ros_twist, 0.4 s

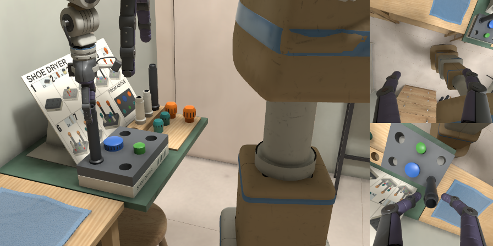R 465 -165 212, 0 0 -100, -13 99 0, 41, tips 0 -29 146, 0 29 146. L 266 224 502, 0 0 -100, 0 -100 0, 126, tips 0 75 146, 0 -74 147. Base. Camera 169 769 666, 5 -89 -45, -100 -6 -1

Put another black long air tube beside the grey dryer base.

right_twist: {linear: {x: -0.006, y: -0.023, z: 0.099}, angular: {x: 0.00, y: 0.00, z: 0.00}}
right_gripper: {position: 0.042}
right_thumb: {thumb_x: 0.000, thumb_y: 0.000, thumb_z: 0.000}
right_index: {index_x: 0.000, index_y: 0.000, index_z: 0.000}
left_twist: {linear: {x: 0.000, y: 0.000, z: 0.000}, angular: {x: 0.00, y: 0.00, z: 0.00}}
left_gripper: {position: 0.126}
left_thumb: {thumb_x: 0.000, thumb_y: 0.000, thumb_z: 0.000}
left_index: {index_x: 0.000, index_y: 0.000, index_z: 0.000}
cmd_vel: {linear: {x: 0.000, y: 0.000}, angular: {z: 0.000}}
